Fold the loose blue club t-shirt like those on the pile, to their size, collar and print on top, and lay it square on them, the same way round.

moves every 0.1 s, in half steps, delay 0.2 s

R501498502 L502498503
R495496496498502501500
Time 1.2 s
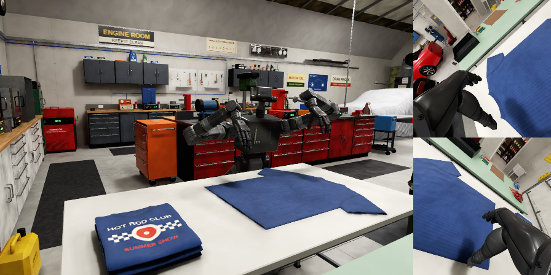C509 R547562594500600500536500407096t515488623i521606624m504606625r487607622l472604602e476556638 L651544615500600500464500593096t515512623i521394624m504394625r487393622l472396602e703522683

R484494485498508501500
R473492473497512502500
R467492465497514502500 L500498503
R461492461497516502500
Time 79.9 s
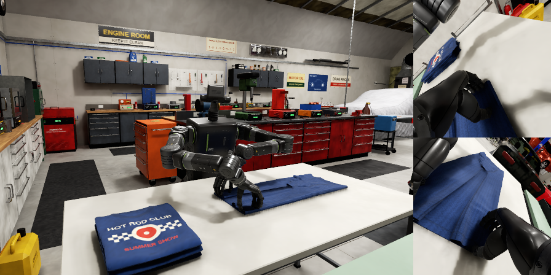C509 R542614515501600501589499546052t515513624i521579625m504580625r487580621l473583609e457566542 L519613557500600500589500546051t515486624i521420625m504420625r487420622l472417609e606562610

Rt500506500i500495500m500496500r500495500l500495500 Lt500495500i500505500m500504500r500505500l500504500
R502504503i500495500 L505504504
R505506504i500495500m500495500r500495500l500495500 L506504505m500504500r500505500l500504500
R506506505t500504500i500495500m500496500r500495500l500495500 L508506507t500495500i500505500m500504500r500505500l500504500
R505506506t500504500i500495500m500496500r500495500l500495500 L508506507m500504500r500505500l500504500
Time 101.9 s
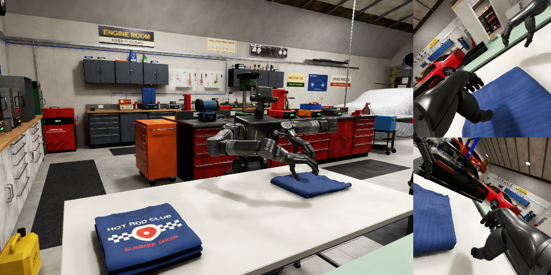C509 R609585536546589502588454492063t515508624i521586625m504586625r488586622l472588609e509562587 L628583597514594469446533577062t515492624i521414625m504415625r487414622l473412609e684539651

R465500486504506499500 L464504462488476497500e421476461
R466500488503506498500 L464504462488476497500
R466500488503506498500 L464506462490474497500
R466502488506504498500 L464508462490476497500
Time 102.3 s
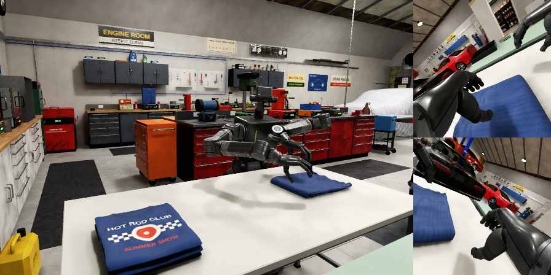C509 R601586532548588502587453487063t515508624i521586625m504586625r488586622l472588609e505563588 L621585588522591465434541564062t515492624i521414625m504415625r487414622l473412609e668535642

R466504488506504498500 L463510460489476496500
R470504490503504498500 L462512459489476496500
R478500494503504498500 L469508468492480496500
R489500498 L485502486
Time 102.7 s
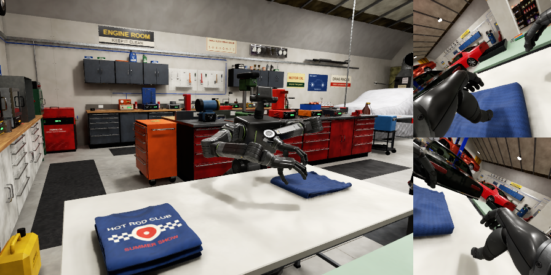C509 R594587529549587504586452482063t515508624i521586625m504586625r488586622l472588609e502564590 L613587579531588464425546548062t515492624i521414625m504415625r487414622l473412609e651540636

L499498498
hold
hold
hold
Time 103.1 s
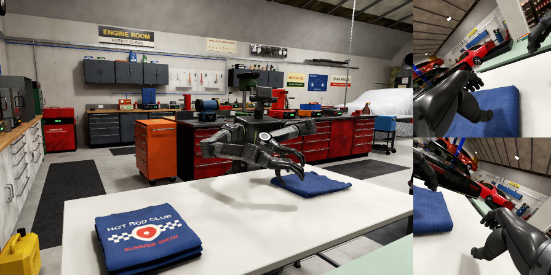C509 R592588529550586505585452481063t515508624i521586625m504586625r488586622l472588609e502564590 L611587577534587464424548544062t515492624i521414625m504415625r487414622l473412609e647541635

hold
R502496503
L504498505e498492501
hold
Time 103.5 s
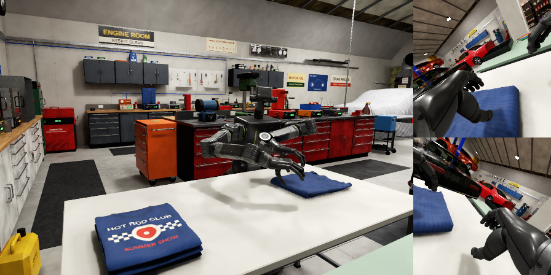C509 R592588529550587505585452481063t515508624i521586625m504586625r488586622l472588609e502564590 L611587576534587464424548544062t515492624i521414625m504415625r487414622l473412609e647541635

hold
L500498503
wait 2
B498497503
B496491509
